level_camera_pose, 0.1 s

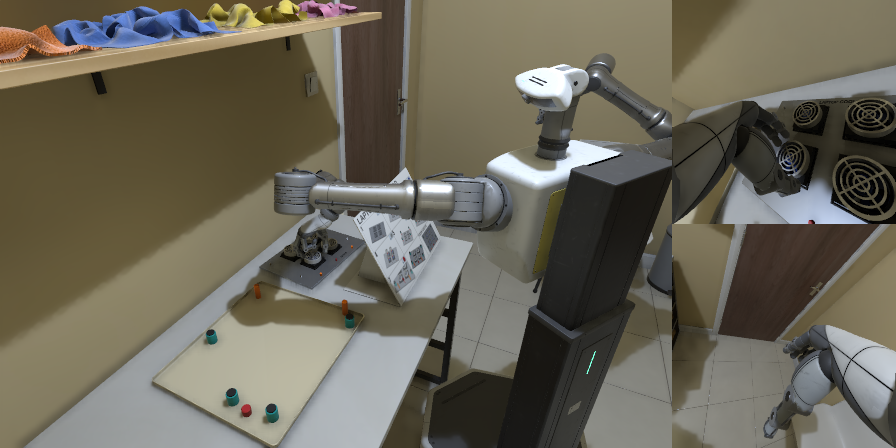R 782 458 1491, 0 100 0, -46 0 89, 104, tips 9 -10 133, 25 112 135, 7 113 135, -11 113 131. L -116 763 1167, 0 100 0, 98 0 21, 61, tips 12 -9 135, 27 -89 136, 7 -83 136, -11 -43 71. Base. Camera 819, -2 49 87, 100 5 0
R696614623500600500454500589104t500500500i500500500m500500500r500500500 L471691542500600500598500521061t500500500i500500500m500500500r500500500 B500500500

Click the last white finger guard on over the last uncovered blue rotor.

L471686542500600500598500521057t501493500i499504500m500496501
